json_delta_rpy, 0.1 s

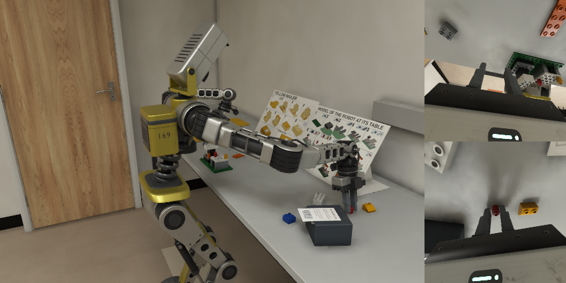R 485 -458 21, 2 -21 -98, 100 9 0, 20. L 303 331 113, -40 0 -91, 2 -100 0, 40. Base. Camera -345 -1291 644, 34 89 -32, 93 -37 -4

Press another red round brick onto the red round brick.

{"right": {"grip": 0.00}}
